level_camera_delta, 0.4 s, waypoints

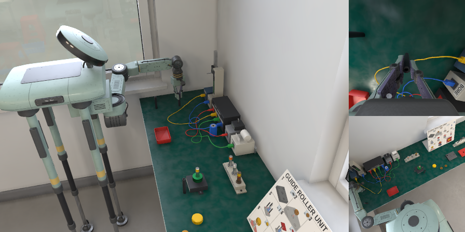R -32 1082 1839, 0 100 1, 90 -1 44, 14. Base. Camera 1175, -3 56 83, 100 6 0

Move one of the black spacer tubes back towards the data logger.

R502511494499500500496 B500500500
